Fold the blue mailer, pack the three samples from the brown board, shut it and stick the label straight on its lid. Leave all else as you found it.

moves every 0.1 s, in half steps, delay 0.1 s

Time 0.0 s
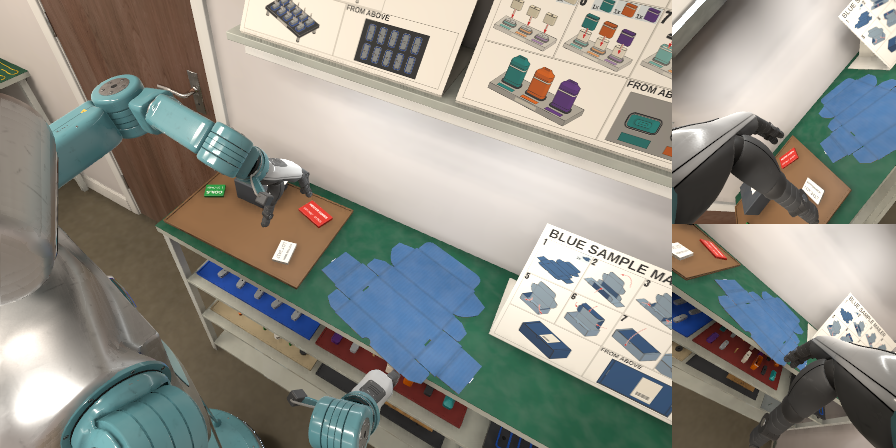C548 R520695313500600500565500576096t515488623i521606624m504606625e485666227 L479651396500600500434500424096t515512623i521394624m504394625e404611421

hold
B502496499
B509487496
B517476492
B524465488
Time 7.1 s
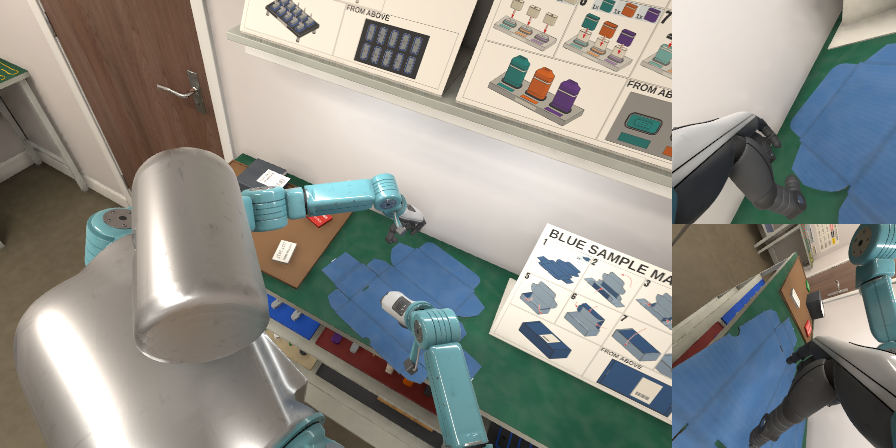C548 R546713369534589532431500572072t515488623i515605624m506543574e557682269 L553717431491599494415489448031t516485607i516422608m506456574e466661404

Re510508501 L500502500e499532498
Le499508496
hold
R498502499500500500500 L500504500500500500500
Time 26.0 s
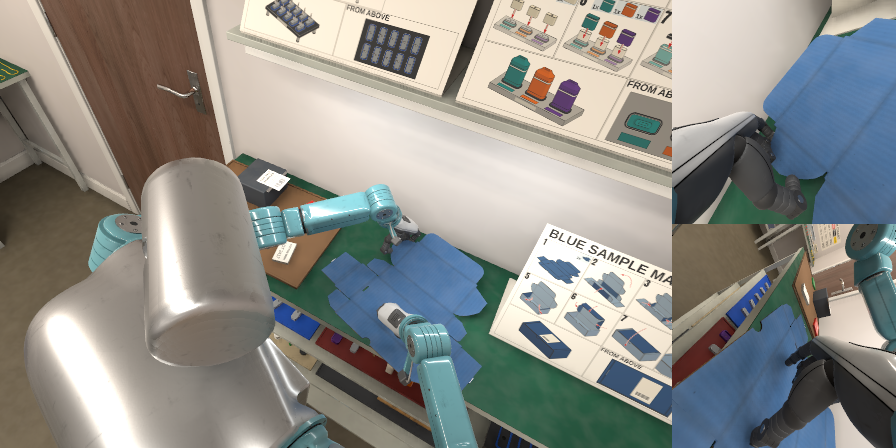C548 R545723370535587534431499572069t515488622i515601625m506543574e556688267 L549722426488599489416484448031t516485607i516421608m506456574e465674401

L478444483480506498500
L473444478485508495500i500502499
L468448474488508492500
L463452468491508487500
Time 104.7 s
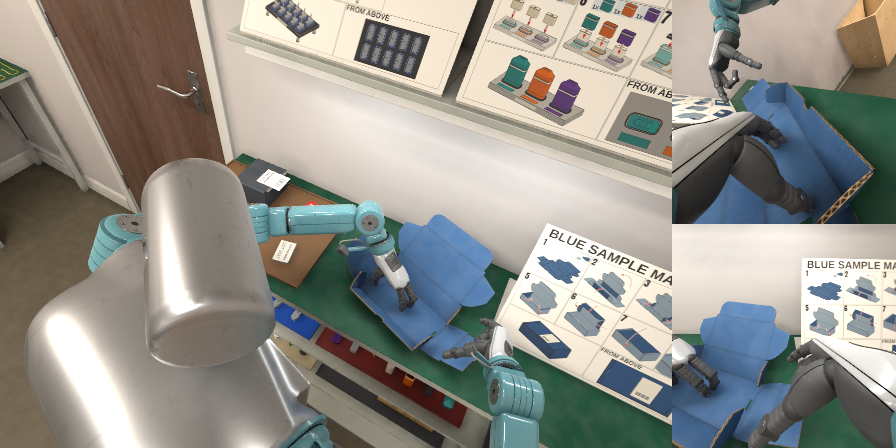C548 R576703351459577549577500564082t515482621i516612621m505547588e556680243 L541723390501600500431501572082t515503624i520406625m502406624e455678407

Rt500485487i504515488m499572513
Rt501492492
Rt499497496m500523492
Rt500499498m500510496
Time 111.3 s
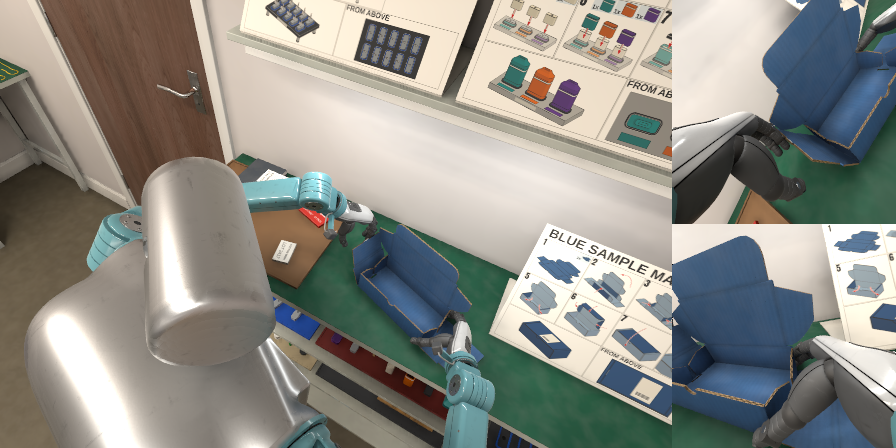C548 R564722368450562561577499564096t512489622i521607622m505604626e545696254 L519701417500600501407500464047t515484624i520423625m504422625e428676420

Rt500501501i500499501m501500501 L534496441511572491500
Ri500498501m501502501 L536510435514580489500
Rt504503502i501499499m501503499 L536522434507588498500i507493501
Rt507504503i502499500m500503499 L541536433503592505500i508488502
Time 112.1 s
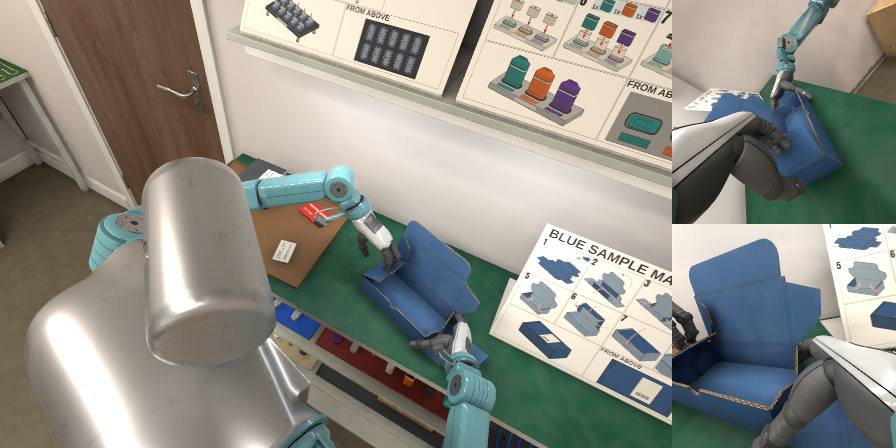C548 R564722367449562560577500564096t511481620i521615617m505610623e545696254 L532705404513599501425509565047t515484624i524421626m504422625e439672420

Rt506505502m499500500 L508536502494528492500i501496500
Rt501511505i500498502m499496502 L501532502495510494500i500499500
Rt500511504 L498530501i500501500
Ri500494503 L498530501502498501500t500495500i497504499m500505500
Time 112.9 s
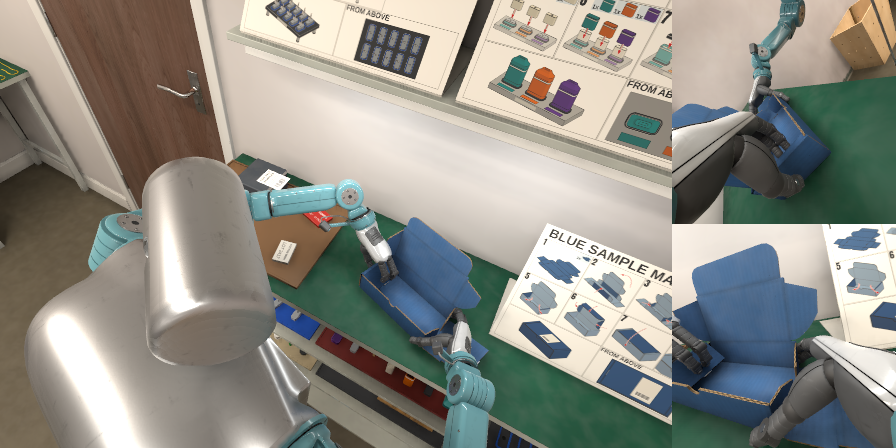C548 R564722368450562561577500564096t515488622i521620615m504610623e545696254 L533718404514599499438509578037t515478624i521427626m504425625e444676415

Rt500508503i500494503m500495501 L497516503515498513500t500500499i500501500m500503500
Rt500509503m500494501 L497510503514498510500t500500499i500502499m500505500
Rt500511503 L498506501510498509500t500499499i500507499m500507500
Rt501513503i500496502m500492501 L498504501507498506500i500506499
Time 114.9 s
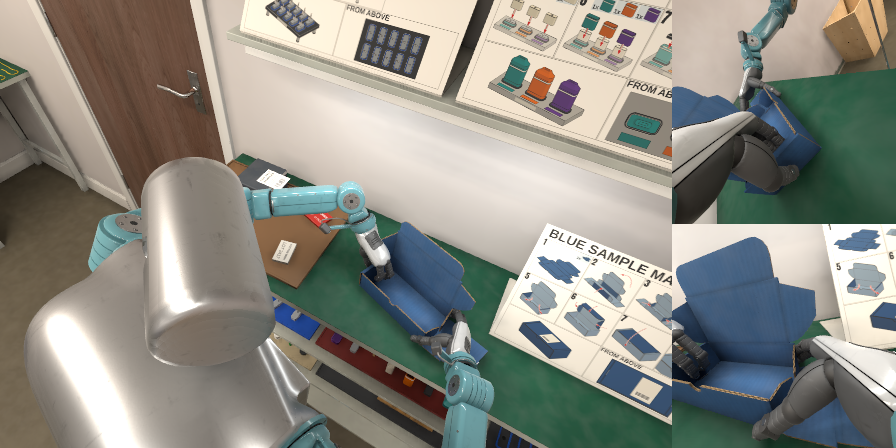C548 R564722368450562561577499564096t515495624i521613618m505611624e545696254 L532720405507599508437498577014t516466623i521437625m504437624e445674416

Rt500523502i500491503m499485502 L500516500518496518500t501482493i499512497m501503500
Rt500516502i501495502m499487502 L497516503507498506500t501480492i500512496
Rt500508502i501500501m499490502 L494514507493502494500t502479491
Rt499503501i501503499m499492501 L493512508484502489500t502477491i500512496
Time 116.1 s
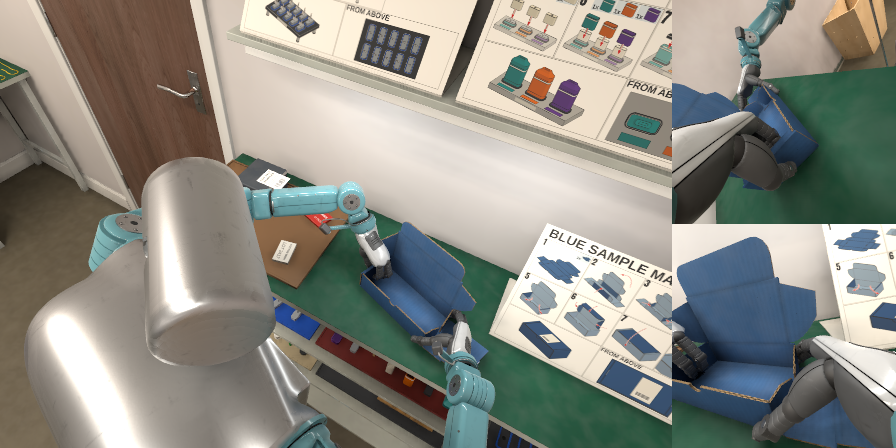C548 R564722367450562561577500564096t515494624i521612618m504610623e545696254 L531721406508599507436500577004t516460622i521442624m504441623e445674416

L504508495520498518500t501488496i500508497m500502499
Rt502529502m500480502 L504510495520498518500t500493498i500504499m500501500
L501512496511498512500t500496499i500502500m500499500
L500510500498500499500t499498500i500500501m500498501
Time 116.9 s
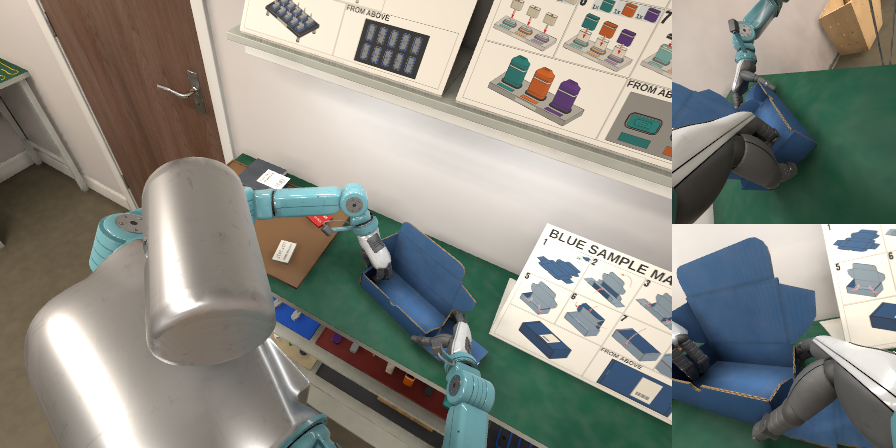C548 R564722367450562561577500564096t515493624i521613618m504611624e545696254 L531722406506599510436496577005t515461623i521441625m504440624e446673416

Rt501502501i501501500m500494501 L501498498t504473486i499519492m500509496
Rt500500501i501503499m500495501
Rt500500501m500497501 Lt503474487m501508497
Rt501501500i501502499 Lt503476488i497517493m501507497
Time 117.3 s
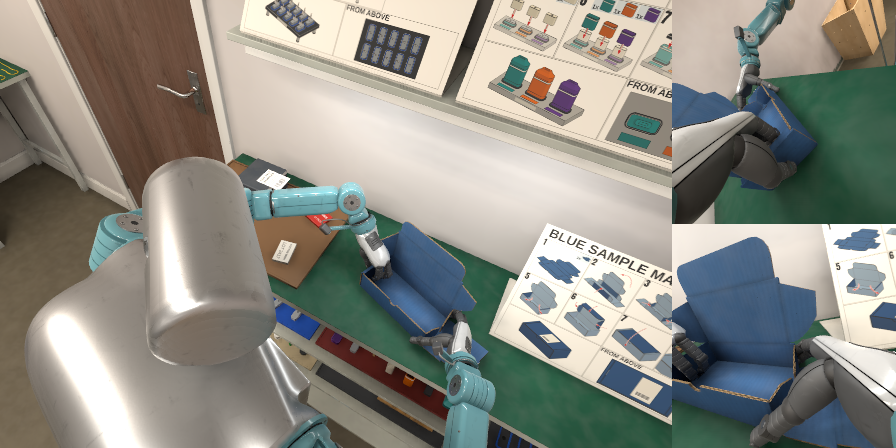C548 R564722367450562561577500564096t515487623i521616617m504611623e545696254 L532722406508599507436500577003t515460623i523442625m504442624e445674416

Rt501508502i500498501m500493501 Lt502479490i497515494m500506497
Rt501516503i500492503m500489501 L501502496507500506500t501490497i499507498m500503499
Rt501526504i499486505m500486502 L504502495518498516500t501500500i501500500m499500500
Rt502533503i499483505m500483502 L504502495522498519500t500501500i501499500m500499500
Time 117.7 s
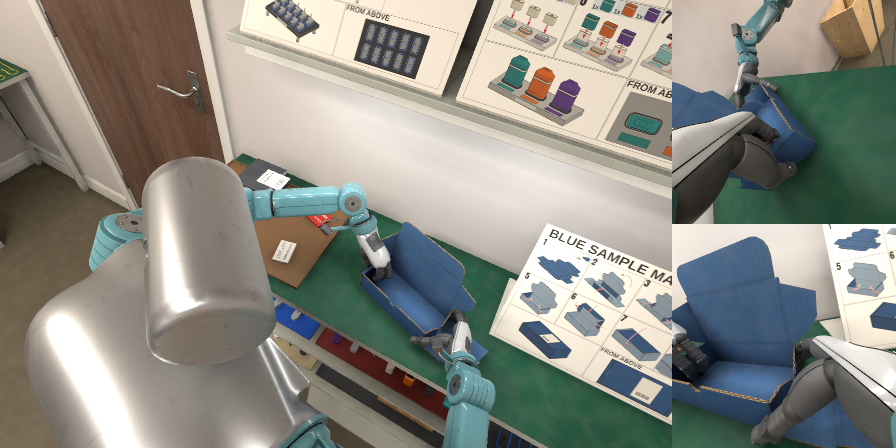C548 R564722368450562560577500564096t515492624i521613618m504610623e545696254 L531722406505599510436495577005t515461623i522442625m504441624e445674416

Rm500482502 L503504497515498513500i501498500m500498500
Ri500486504 L500504500500500500500t500499499i501499500
Rt502530502i500486504 L497502503487502488500t500502500i499499500m500499501
L497500503482502484500t500502501m500503501
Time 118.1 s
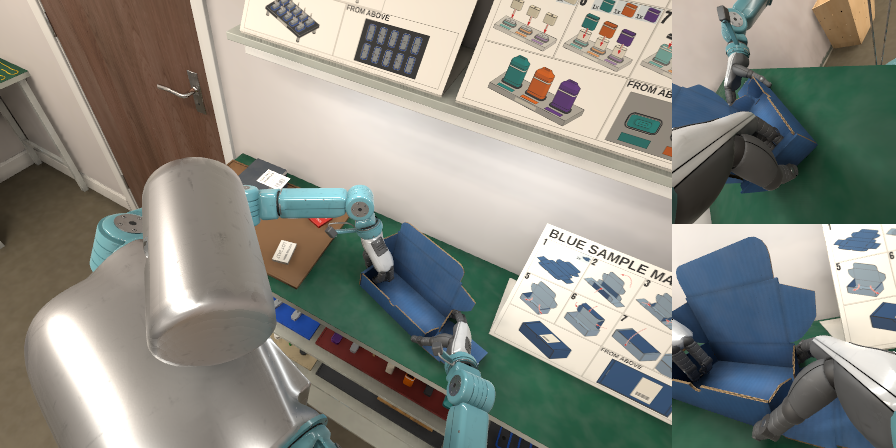C548 R564722367450562561577500564096t515494624i521611619m504610624e545696254 L532722405500599516436487576009t515464623i523440625m504440624e449672415

Rm500481502 L497498503483502487500t500503501
Rt501525503i500489504m500487502 L499498502490502491500t501494499i499505499m500501500
Rt500516503i500494503m500490502 Lt503479492i499514495m500505497
Rt499507501i500498501m500493501 L500500500498500499500t504468485i498521491m501509495
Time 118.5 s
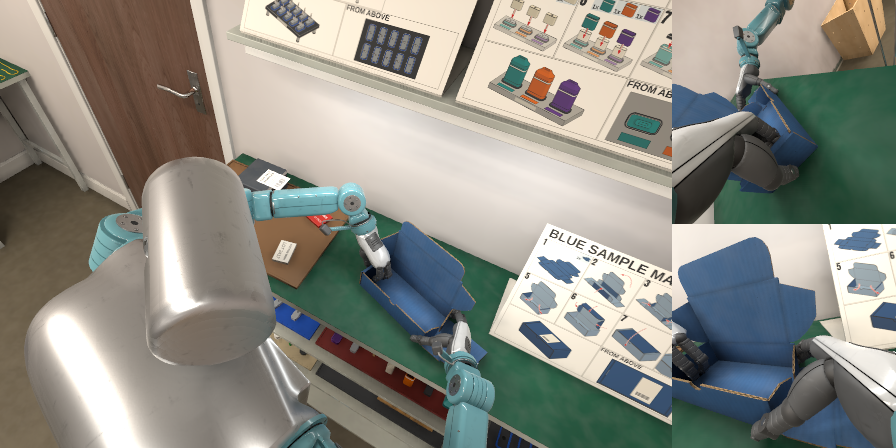C548 R564722368450562561577500564096t516493624i521612618m504610624e545696254 L532722405508599507437500578008t515465624i521442625m504441625e445675415

Rt499503501i500501500m500494501
Rt499501501i500502500m500495501 Lt504472487
Rt499499500i501503499m500497500 L502500499503500503500t503482493i502513495m500505498
Rt499500500i501502499m500498500 L503500497513498512500t502496499i502503499m500501500e517482505
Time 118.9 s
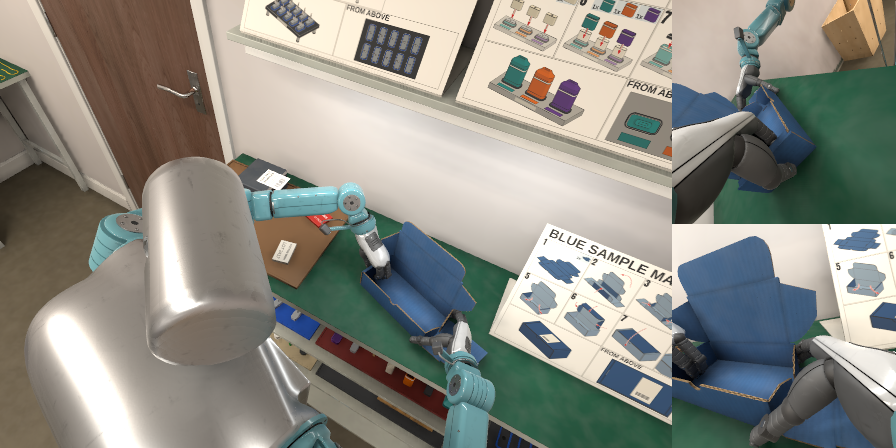C548 R564722368450562561577500564096t515488623i521616617m504611624e545696254 L531722405508599507437500577004t514462623i517444624m505443624e445675415

Rt501504501i501499500m500495501 L503502497522496519500t501500500i501499500m500499500
Rt501512503i500493503m500491502 L503502497519498514500t501500500i500499500
Rt501522504i499488504m500488502 L502502501
Rt501532503i499483505m500484502 L498502501493500494500
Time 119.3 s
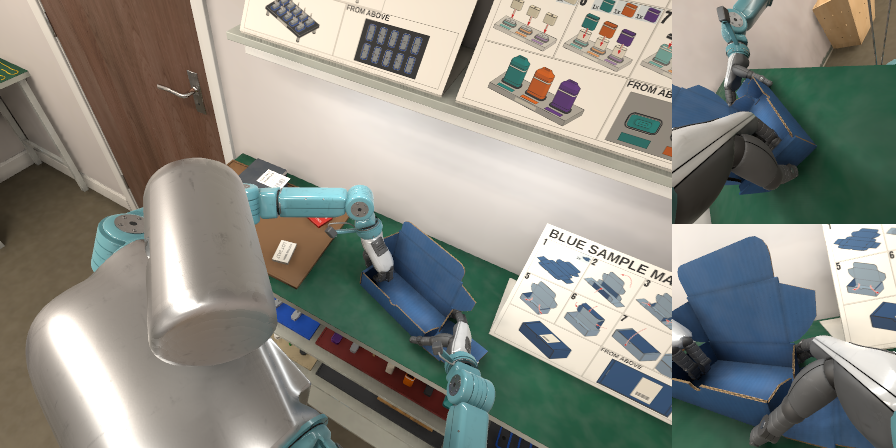C548 R564722368450562561577500564096t515490624i521614618m504610623e545696254 L532722405498598518436485576008t514465624i519442624m505442624e449671416

Rt501531503m500483502 L497500503485502487500t501493499i502501500
Rt501530502i500485504m500482501 L497498503483502487500t502481494i501509497m500504499
Rm500481502 L499496502485502487500t504470487i501517493m500508497
L500498500t504471486i500518492m500509496
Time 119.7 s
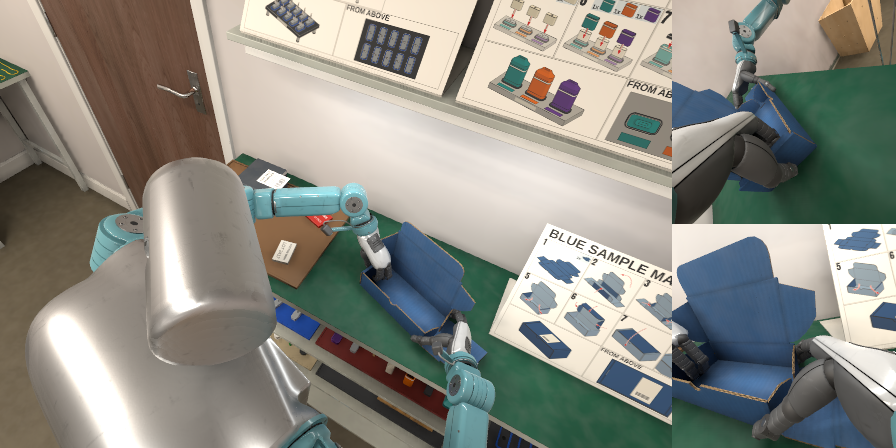C548 R564722367450562561577500564096t515495624i521611619m504610623e545696254 L531722406506599509436497577005t515462624i520443624m505442624e446673416

Lt503474488i499516493m500509496
L501498498t502477490i497514494m500508497
Rm499486502 Lt502480491i497512495m500507497
Rt500520502i500492503m499489501 Lt502483493i499510496m500506497
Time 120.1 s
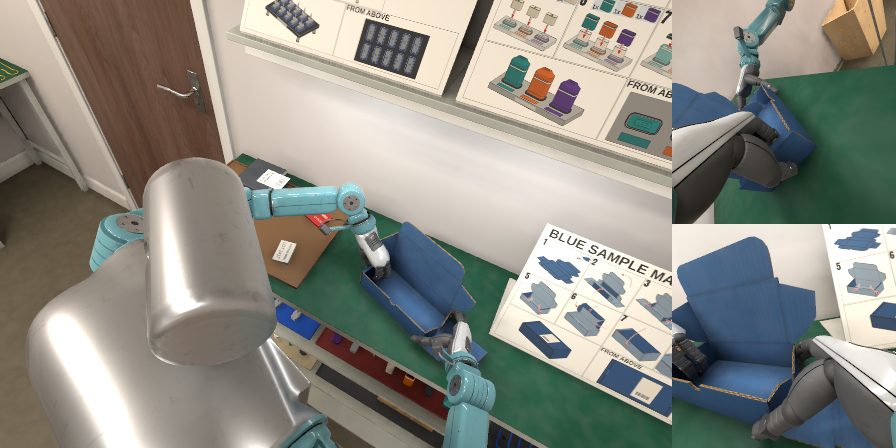C548 R564722367450562560577500564096t516494624i521611619m504610624e545696254 L531722406508599507437500577004t515462624i520443624m505443624e444674416

Rt500511502i500497502m499492501 L503500497508498507500t501492498i501505499m500503499
Rt499503501i501501500m499494501 L506502495518498516500t501500500i501500500m500499500
Rt500500501i501503499m500496501 L505502497520498518500t500501500i501499500
Rt500499500i501503499m500497501 L502504499515498513500t500500499i500498500m500498500
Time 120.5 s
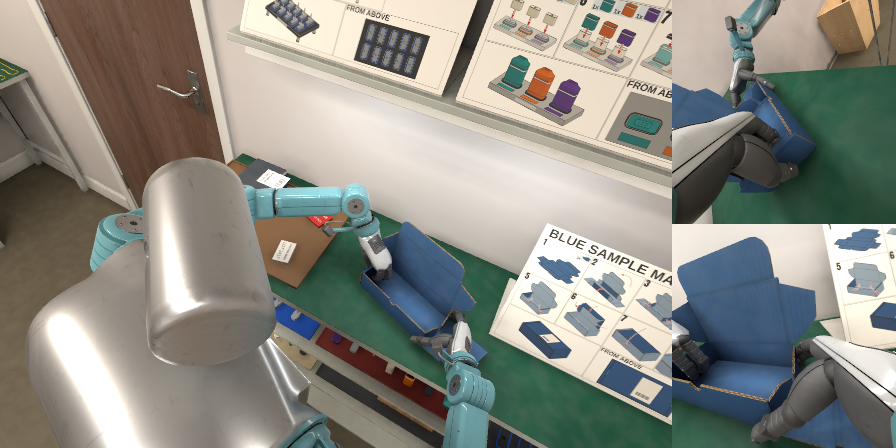C548 R564722368450562561577500564096t515491623i521613618m504611623e545696254 L532722405501599515436489576007t515464624i521443625m505442624e447673416

Rt501500500i501503499 L499502502502500501500t500500499i500498500m500498500
Rm500496501 L497500503488502490500t499500500i500497501m500500501
Rt500508502i500495502m500492501 L497500503482502484500t500498499i500499500m500500501
Rt500521504i500487505m500489501 L497498503484502485500t501485495i499508497m500504498
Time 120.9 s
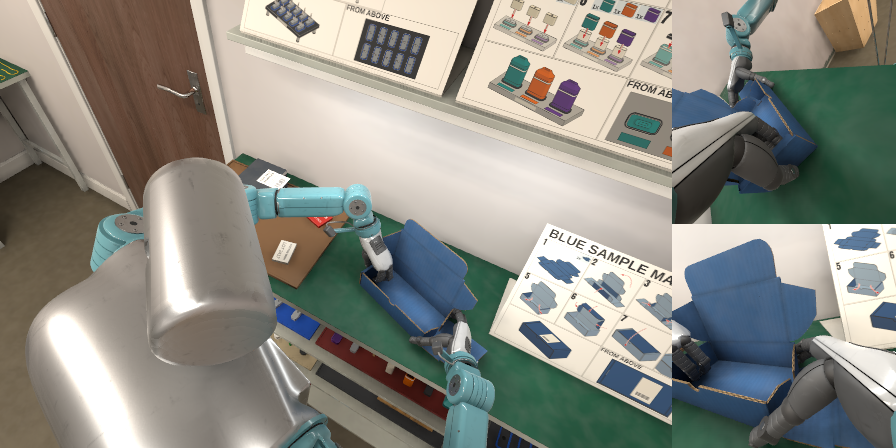C548 R564722368450562561577500564096t516488623i522617617m504610624e545696254 L532722405502599513436491577011t515466624i521439625m505440625e448672416

Rt500535503i499479506m499485501 L498496501490502491500t503473489i499517494m500509496
Rt501534503m500484502 L500498500495500496500t504467484i499520491m500511494
Rm500483501
Ri500486504m500483502 Lt504471486i498517492m500509496
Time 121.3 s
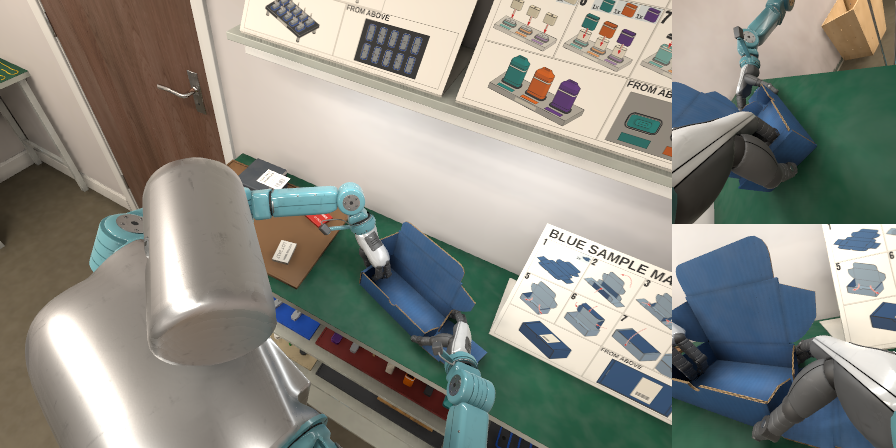C548 R564722367450562561577500564096t515494624i521610619m504609624e545696254 L531722406508599507437500577003t515461623i523443624m504443624e444674416

Lt503473487i496515493m500508496
L503498497t502482493i497510496m500505498
L509498498500504500500t501496498i500502499m500501499
L513496498t501500500i502500500m501500500
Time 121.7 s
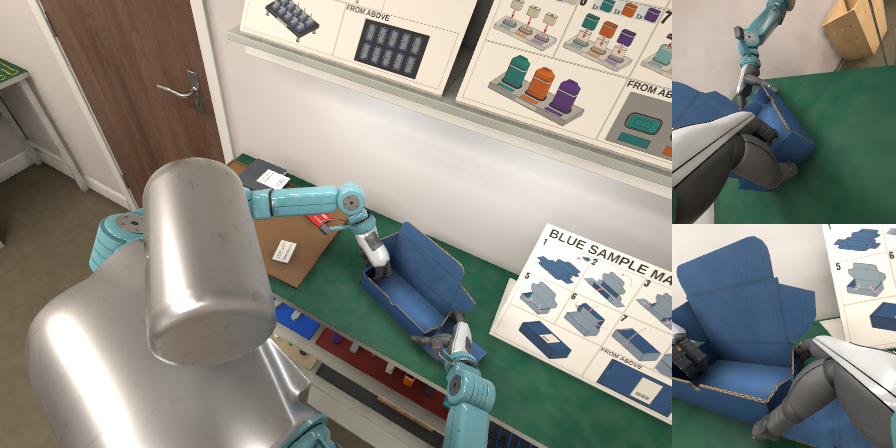C548 R564722367450562561577500564096t515494624i521610619m504610624e545696254 L532722406508599506437500577004t515462623i521443624m504443624e445674416

Rt501529502m499486501 L513492498497502497500t501500500i502499500m500499500
Rt500520502i501490503m499489501 L511490499495502494500t500500499i501498500m500497500
Rt499511502i501495502m500492501 Lt500499499i501497500m500497500
Rt499503501i502499501m500494501 Lt499499499i502496500m500496500
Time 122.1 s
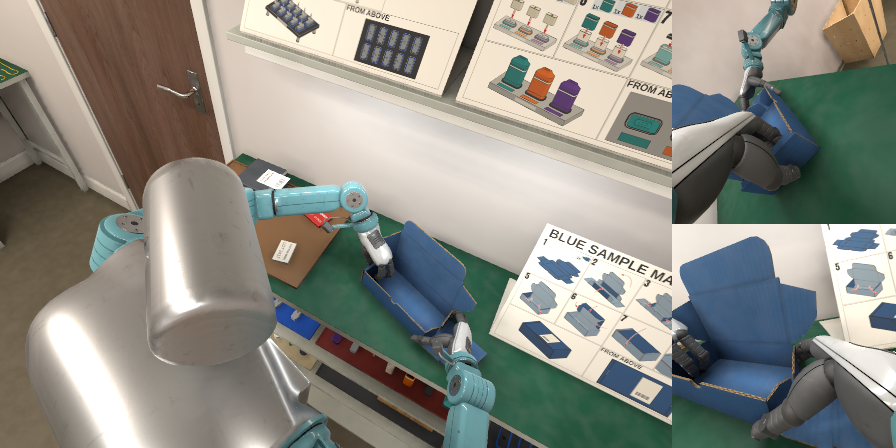C548 R564722367450562561577500563096t516494624i521612618m504610623e545696254 L533721406510599504438503579011t516468624i523442624m504441624e446674415

Rt499501500i502501500m500495501 Lt499498499
Rt499500500i501503500m500496501 Li501498500
Rt499500500i501503499m500497501 Lt499497498
Rt499499500 Lt499496498
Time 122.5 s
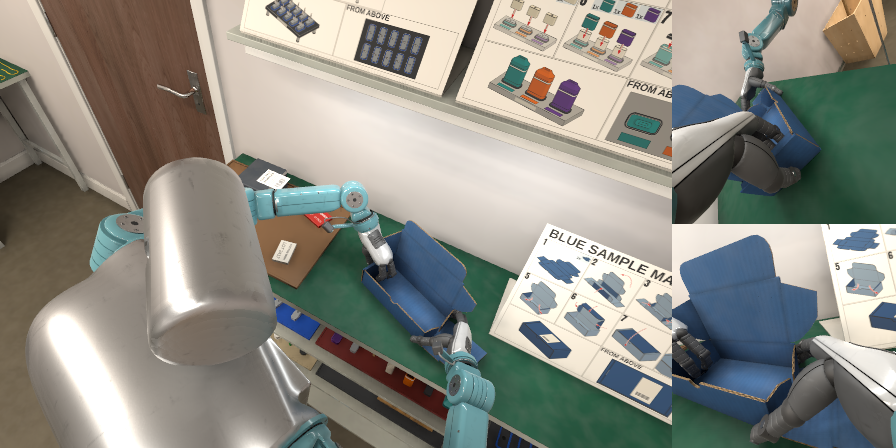C548 R564722368450562561577500563096t516490623i521615618m504610623e545696254 L534721406511599504438503579017t516470624i525438624m504438624e447674415

Rt500499500i500501499m500498500 Lt499495498
Rt500505501i500496501m500494501
Rt500516504i500490504m500490502 Lt500494499
Rt501529504i500483506m500486502
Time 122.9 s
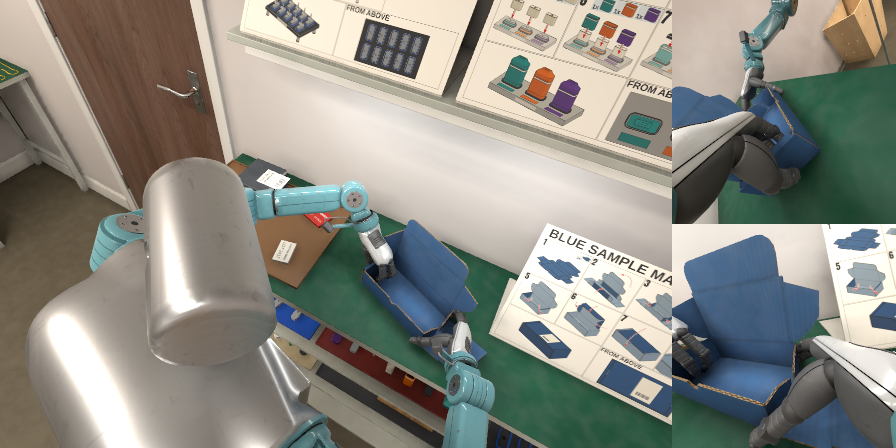C548 R564722368450562561577500564096t515489623i521615617m504611623e545696254 L534721406511599504438503579017t515470623i525437624m504438624e447674415

Rt501533503i500482506m500483502 Lt500493499i500501500
Rt501532502 Lt500493498m500501500
Ri500484504m500482502 Lt500492498
Rt500527502i500486504m500483502 L500500500496504499500t499500500i496496501m500503501
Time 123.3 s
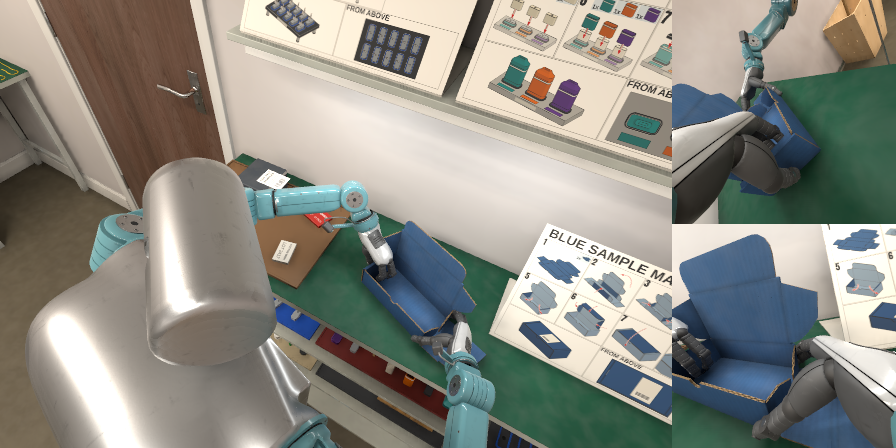C548 R564722367450562561577500564096t515495624i521611619m504609624e545696254 L534721406511599504438503579016t516469624i525438624m504438624e447674415

Rt500525503i500487504 L499500504495508496500t500497500i496499501m500499501
Rt500523503i500489504m500485502 L500498506493508494500t501487496i496507498m500503499
Rt500521503i500491503m500486502 L498498506490504493500t502475491i498515495m501506497
Rt500517502i500494502m500491501 L499498502490502493500t503474490i499516494m501508496
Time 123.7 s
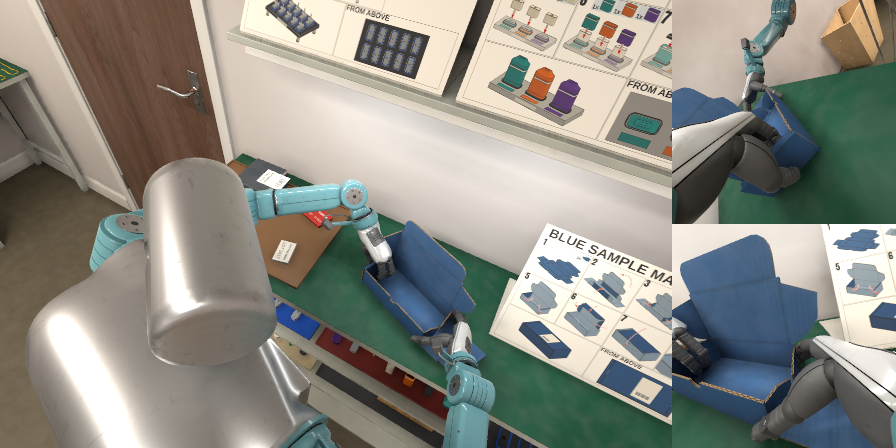C548 R564722367450562561577500563096t515493624i521611619m504609624e545696254 L534720407514599500442508581014t516467624i521439624m504438625e447674415

Rt500509502i501498501m500494501 L501500498493502494500t502475490m500506497
Rt500504501i501500500m500495501 L504502495500500500500
Rt501501501i501502500m500496501 L504504493508498509500m500504499
Rt501500500i501503499m500497500 L506506493517498513500i500510496
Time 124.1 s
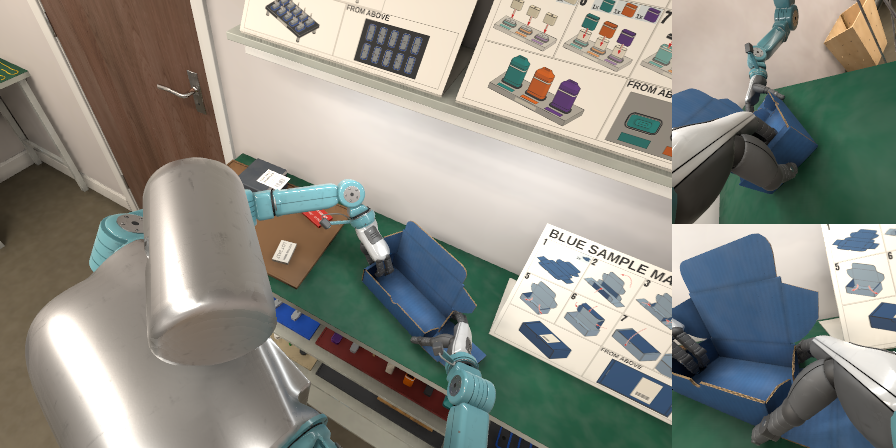C548 R564722367450562561577500564096t514491624i521613618m504610623e545696254 L533721407515599497442511581004t515462622i520443623m504443623e446675415

Rt501500500i501503499m500498500 L507510492521498514500
Rm500495501 L507510492520498516500
Rt502506501i500497501m500494501 L504510493520498516500t502477490i499511496m500506498
Rt502513503i499492503m500492502 L502512494519498514500e521482498
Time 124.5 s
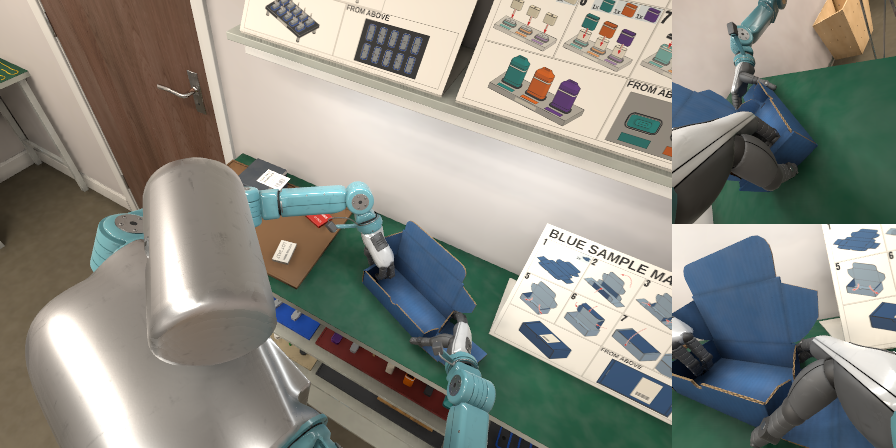C548 R564722367450562560577500564096t514489623i522616617m504609623e545696254 L534722407503599514441491580004t515463623i521444623m504444623e451672414

Rt502516504i499490504m500491502 L502514494517498513500
Rt502520504i499489504m500488502 L501516496513498512500
Rt502522503i500489503m501487501
Rt503520503i500492503m501488502 Lt503474489i500508498m500503499
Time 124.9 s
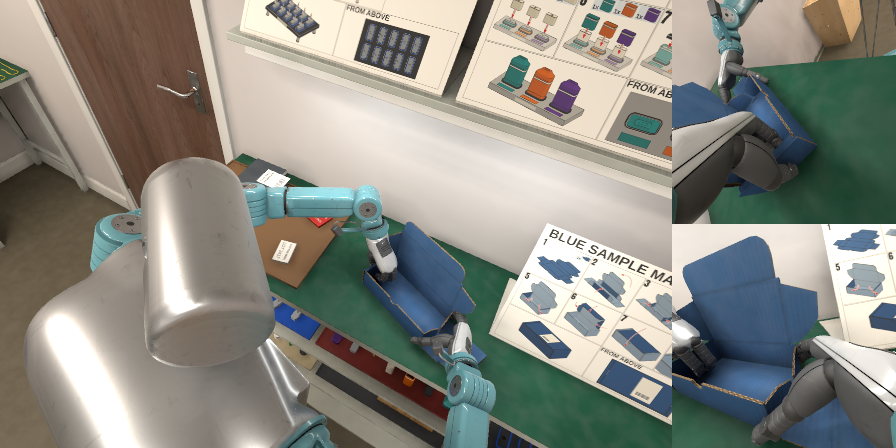C548 R564722367450562560577500564096t514491624i521611619m503609624e545696254 L534723406496597522441480578004t515464623i520446622m504445622e454669414

Rt502516502i500494502m500489501
Rt502515503i500495502
Rt502511502i500496501m500493501
Rt502506502i500499501m500495501
R499500502t502503501i500501500m500497501 Lt503470486i500510496m500504499
R503496497t501501500i500500501m500499500 Lt504468484i500512495m500505498
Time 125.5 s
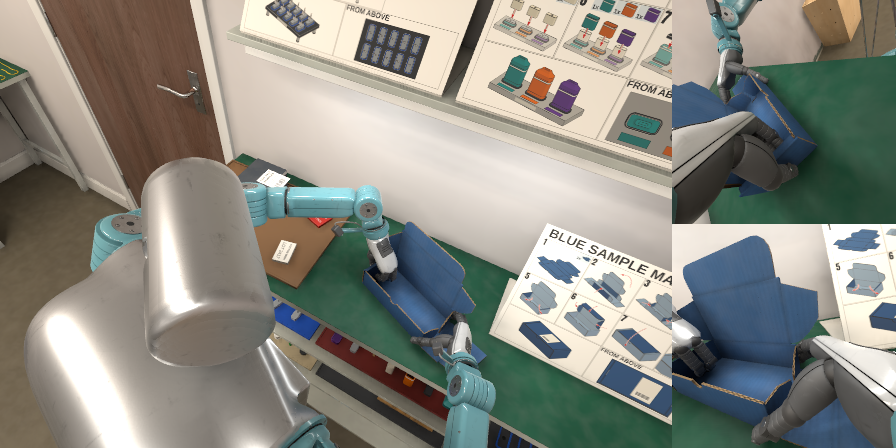C548 R564722367450562560577500564096t514490624i521613618m503610623e545696254 L534723406496597522441480578004t515464623i520445623m504445622e454669414

R509490490498502499500t500501500i500499500m500499500 Lt504467484
R522474473492504493500t500499500i500499499m500501499 Lm501506498
R531458457485504487500t499498500i500501499m500502499
R532444441480506484500t500496499i500505497m500503498
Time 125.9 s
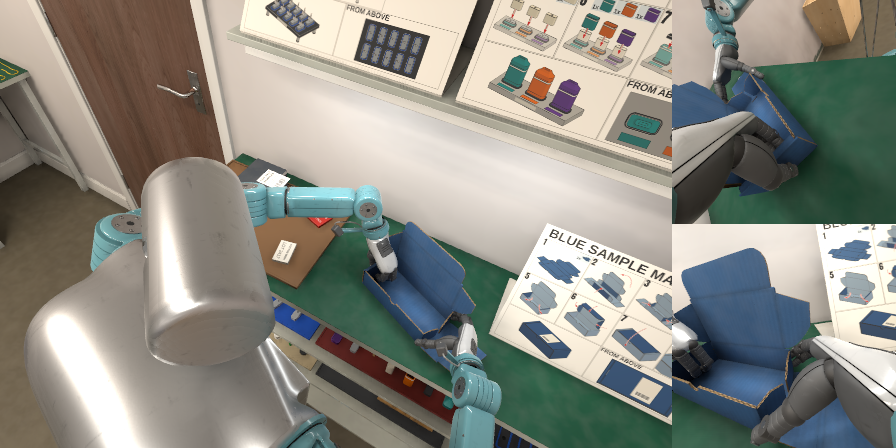C548 R567718363453566559578500563096t515490623i521612618m503610623e546694252 L534723406496597522441480578004t515464623i521445623m504445622e454669414

R526436433476506483500t500490495i500511494m500506496
R512442437478506483500t501488494m501504497
R502454451483504487500t501491495i500506497m501502499
R498476472t500497498i500501501
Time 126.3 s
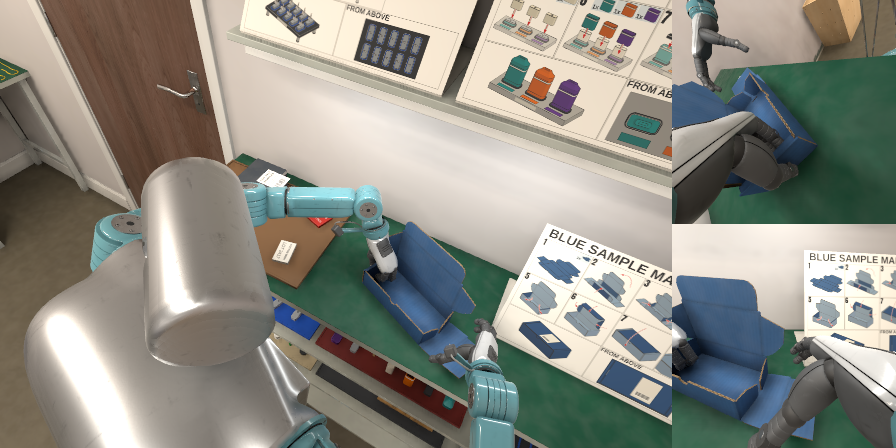C548 R571706349464579549581500559096t515480619i521622612m504615619e551685242 L534723406496597522441480578003t515464623i521445623m505445623e454669414

R500492492496500499500i500498502
Rt500501500i500497503
Ri500496503
Ri500496503
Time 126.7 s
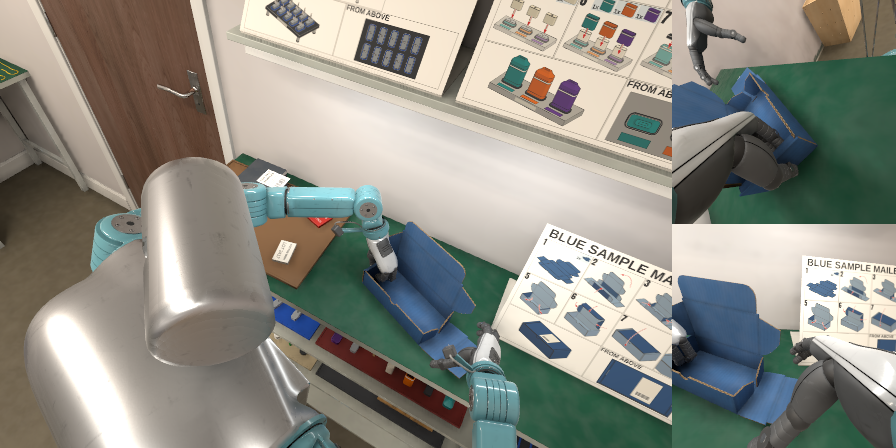C548 R571704347466581547581500559096t515479618i521621615m504615620e553682240 L534723406496597522441480578003t515464623i521445623m505445623e454669414

Rt506501501i501498501m500501500
Rt532521504i502507496m500506499
Rt557553495i503513492m500518496
Rt557585475i504517488m500527490
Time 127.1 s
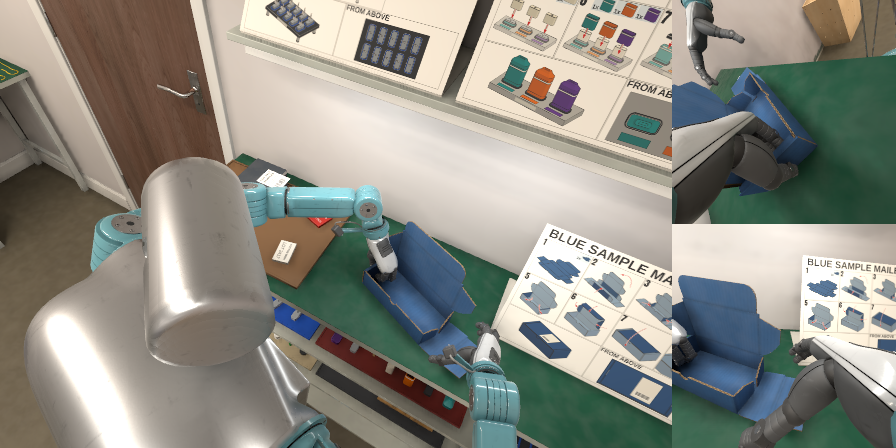C548 R571704347466581547581500559096t534488621i522622614m504619620e553682240 L534723406496597522441480578003t515464623i521445623m505445623e454669414

Rt523598456i504518485m500530484
Rt487579459i503513488m500521486
Rt475545476
Rt484516493i499498502m500501498
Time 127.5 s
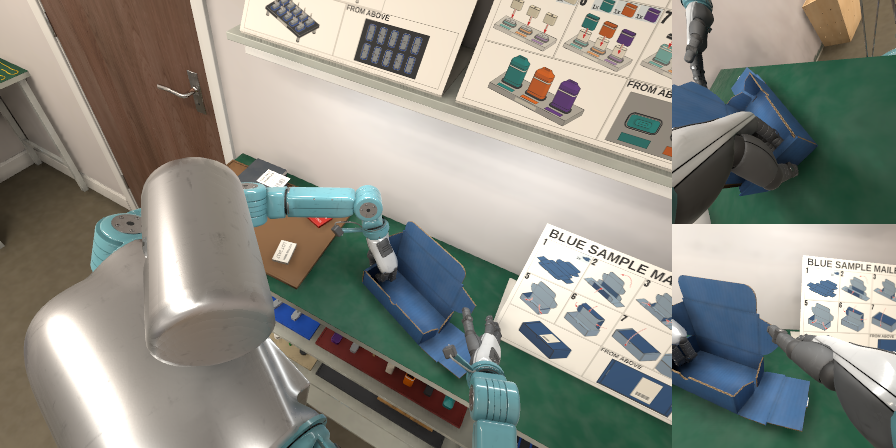C548 R571704347466581547581500559040t571593579i526642599m504652603e553682240 L534723406496597522441480578003t515464623i521445623m505445623e454669414

Rt494496505i493477519m500477517
Rt493480512i490445530m500427520
Rt482466512i493419523m501399487 Lt504467483i499511496m500507497
Rt470456502i497427508m502417456
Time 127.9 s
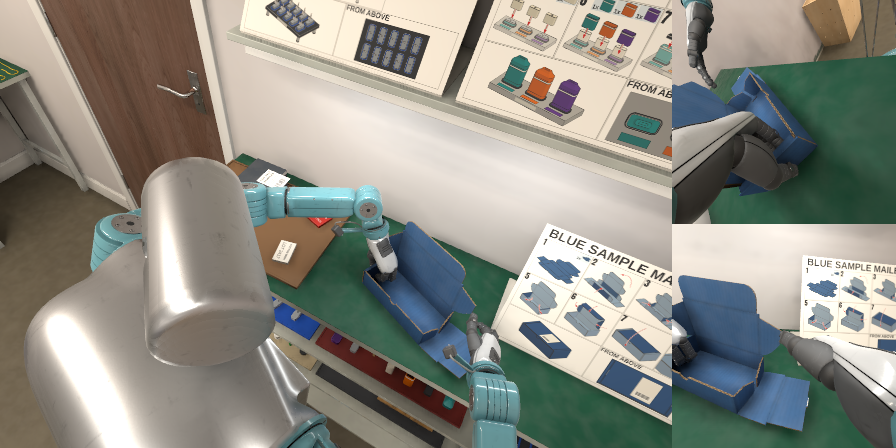C548 R571704347466581547581500559003t556589586i518608623m504605625e553682240 L534723406496597522441480578003t515464623i521445623m505445623e454669414

Rt471462494i501455498m502461453
Rt478474493i501483497
Rt491489496i500496499m501499492
Rt496497498i500497499
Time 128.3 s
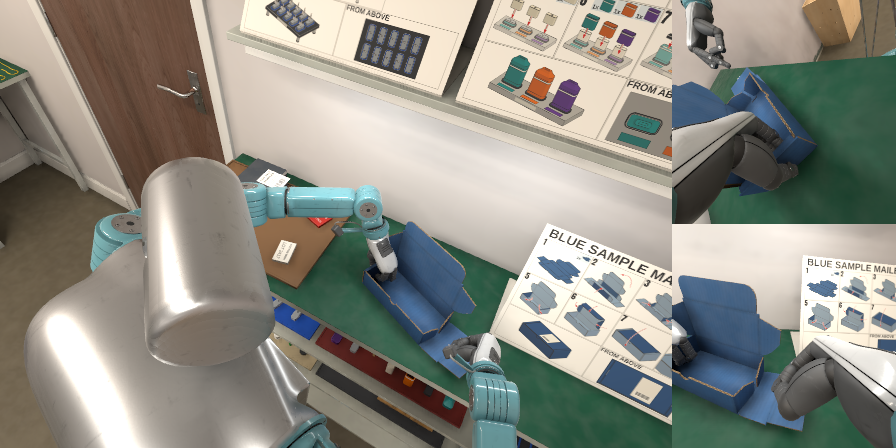C548 R571704347466581547581500559000t525546583i517551626m506544576e553682240 L534723406496597522441480578003t515463623i520445623m505445623e454669414

R486498506500500494500t498499499
R457490512503502482500t498498499i500498499
R425484522505506468500t498499499
R403480532507508456500t499499499
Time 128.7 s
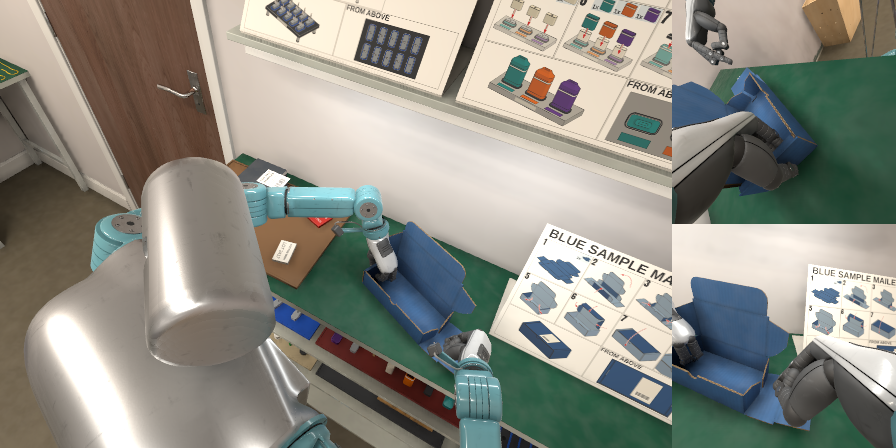C548 R565703349474584548581492558000t522545581i517548624m507544574e551684241 L534723406496597522441480578003t515463623i520445623m505445623e454669414

R395478546508508450500i500499500
R398484562511508449500i500498500
R407492575511510449500i500499500
R416500586509510446500i500501500e414556600
